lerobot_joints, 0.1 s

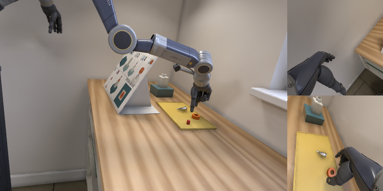R joints 54 36 5 41 33 -60 -71, 452 -574 895, 0 0 -100, 100 -1 0, 50, tips 15 3 124, 15 92 126, 6 43 74, -10 40 66, -21 39 60. L joints 62 43 -92 131 11 -109 69, 387 198 1131, 0 0 -100, -91 -42 0, 96, tips 15 12 123, 21 -106 124, 4 -106 125, -13 -107 122, -28 -104 102. Torso joints 788. Base. Camera -421 -699 1184, 88 38 -30, 43 -90 12
{"right_j1.pos": 53.6, "right_j2.pos": 35.9, "right_j3.pos": 5.2, "right_j4.pos": 40.7, "right_j5.pos": 32.6, "right_j6.pos": -59.5, "right_j7.pos": -70.7, "right_grip.pos": 52, "right_thumb_x.pos": 15.0, "right_thumb_y.pos": 3.0, "right_thumb_z.pos": 124.2, "right_index_x.pos": 14.7, "right_index_y.pos": 91.7, "right_index_z.pos": 126.2, "right_middle_x.pos": 5.9, "right_middle_y.pos": 43.5, "right_middle_z.pos": 74.2, "right_ring_x.pos": -9.8, "right_ring_y.pos": 39.9, "right_ring_z.pos": 66.3, "right_little_x.pos": -21.5, "right_little_y.pos": 38.7, "right_little_z.pos": 59.6, "left_j1.pos": 61.6, "left_j2.pos": 43.1, "left_j3.pos": -92.3, "left_j4.pos": 131.2, "left_j5.pos": 11.1, "left_j6.pos": -108.7, "left_j7.pos": 69.5, "left_grip.pos": 100, "left_thumb_x.pos": 15.1, "left_thumb_y.pos": 12.0, "left_thumb_z.pos": 123.1, "left_index_x.pos": 21.1, "left_index_y.pos": -105.7, "left_index_z.pos": 124.2, "left_middle_x.pos": 4.0, "left_middle_y.pos": -106.2, "left_middle_z.pos": 125.3, "left_ring_x.pos": -12.5, "left_ring_y.pos": -106.9, "left_ring_z.pos": 121.5, "left_little_x.pos": -28.1, "left_little_y.pos": -104.4, "left_little_z.pos": 102.2, "t1.pos": 787.9, "forward.pos": 0.0, "left.pos": 0.0, "turn_left.pos": 0.0}

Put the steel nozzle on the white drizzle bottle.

{"right_j1.pos": 50.1, "right_j2.pos": 33.4, "right_j3.pos": 4.5, "right_j4.pos": 45.5, "right_j5.pos": 31.6, "right_j6.pos": -59.6, "right_j7.pos": -66.1, "right_grip.pos": 36, "right_thumb_x.pos": 15.0, "right_thumb_y.pos": 16.0, "right_thumb_z.pos": 124.2, "right_index_x.pos": 14.8, "right_index_y.pos": 83.7, "right_index_z.pos": 125.2, "right_middle_x.pos": 5.7, "right_middle_y.pos": 43.1, "right_middle_z.pos": 74.6, "right_ring_x.pos": -9.9, "right_ring_y.pos": 39.9, "right_ring_z.pos": 65.6, "right_little_x.pos": -21.2, "right_little_y.pos": 38.7, "right_little_z.pos": 59.7, "left_j1.pos": 61.6, "left_j2.pos": 43.1, "left_j3.pos": -92.3, "left_j4.pos": 131.2, "left_j5.pos": 11.0, "left_j6.pos": -108.7, "left_j7.pos": 69.5, "left_grip.pos": 100, "left_thumb_x.pos": 15.1, "left_thumb_y.pos": 12.0, "left_thumb_z.pos": 123.1, "left_index_x.pos": 21.1, "left_index_y.pos": -105.7, "left_index_z.pos": 124.2, "left_middle_x.pos": 4.0, "left_middle_y.pos": -106.2, "left_middle_z.pos": 125.3, "left_ring_x.pos": -12.5, "left_ring_y.pos": -106.9, "left_ring_z.pos": 121.5, "left_little_x.pos": -28.1, "left_little_y.pos": -104.4, "left_little_z.pos": 102.2, "t1.pos": 787.9, "forward.pos": 0.1, "left.pos": 0.1, "turn_left.pos": 0.0}
